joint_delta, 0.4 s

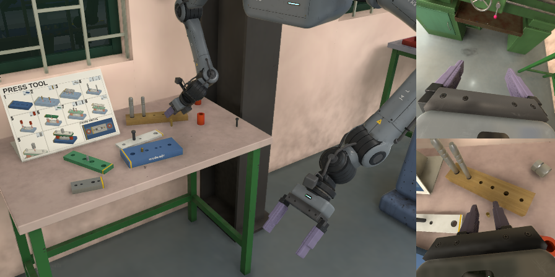R joints -24 55 -63 94 57 -73 -68, 76 -509 67, 4 -72 -70, -100 -6 0, 33. L joints 66 64 -123 94 14 -22 -89, 528 378 195, 73 -13 -67, -18 -98 0, 94. Torso joints 678. Base. Camera 1185 748 854, -64 -60 -48, -69 73 1

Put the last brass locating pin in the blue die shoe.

R499496504495494503503500
